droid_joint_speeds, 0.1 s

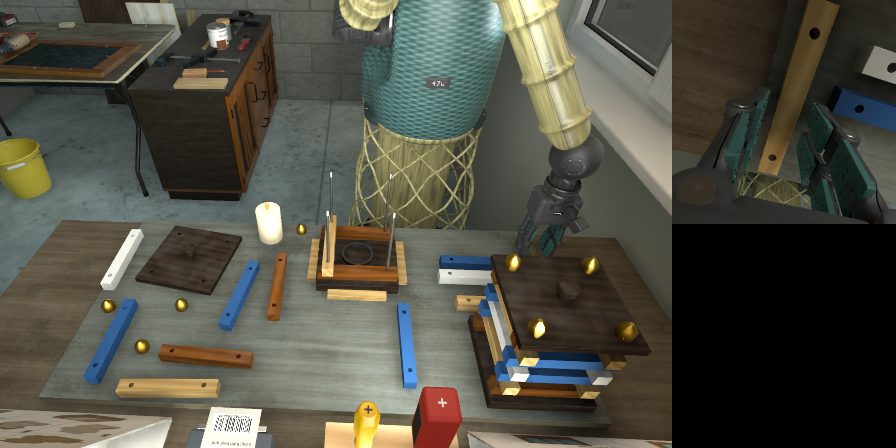R joints 131 -16 39 104 -37 -34 67, 579 212 878, 0 0 -100, 6 -100 0, 38. Torso joints 642. Base. Camera 1260 -151 1514, -74 -8 -67, -11 99 0

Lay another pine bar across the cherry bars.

[-0.04, -0.04, -0.04, -0.02, -0.01, 0.04, 0.01, 0.66, 0.001, 0.000, 0.000, 0.00]
